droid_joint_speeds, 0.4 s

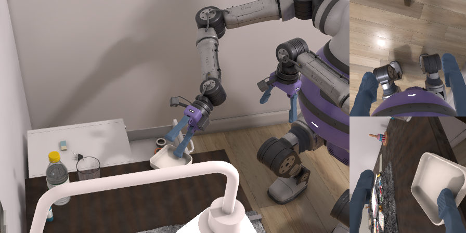R joints 66 43 -84 93 10 -41 -16, 683 -200 263, 89 17 -42, -42 -8 -91, 100. L joints 87 1 -84 96 88 -96 96, 369 -75 323, 0 0 -100, 0 -100 0, 100. Torso joints 13. Camera 1417 551 1286, -53 -54 -65, -75 66 5

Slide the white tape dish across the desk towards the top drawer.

[0.12, 0.11, -0.02, 0.10, 0.22, 0.08, -0.15, 0.40, 0.00, 0.00, 0.00, 0.00, 0.00, 0.00, 0.00, 0.00, 0.000]
